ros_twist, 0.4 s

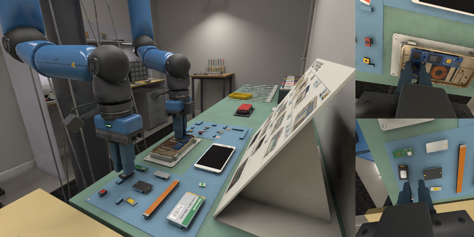R 360 -223 50, 0 0 -100, 100 0 0, 17. L 361 35 33, 0 0 -100, 0 -100 0, 15. Base. Camera 666 -489 282, -49 82 -30, 86 50 -4

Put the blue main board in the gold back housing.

right_twist: {linear: {x: 0.000, y: 0.000, z: 0.000}, angular: {x: 0.00, y: 0.00, z: 0.00}}
right_gripper: {position: 0.017}
left_twist: {linear: {x: 0.000, y: 0.000, z: -0.005}, angular: {x: 0.00, y: 0.00, z: 0.00}}
left_gripper: {position: 0.030}
cmd_vel: {linear: {x: 0.000, y: 0.000}, angular: {z: 0.000}}
